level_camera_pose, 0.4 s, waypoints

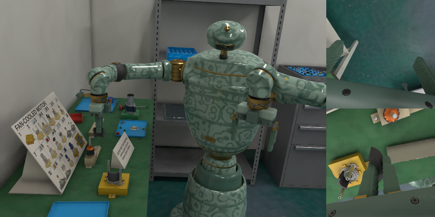R -235 489 1096, 0 100 1, 9 -1 100, 9. L 304 403 856, 0 100 0, 82 0 -57, 110. Base. Camera 672, 2 33 94, 100 -5 0
R441622524500600501509499600009 L576601464500600500582500443110 B500500500

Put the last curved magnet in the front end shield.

R441622524500600501509499600007 B519560548
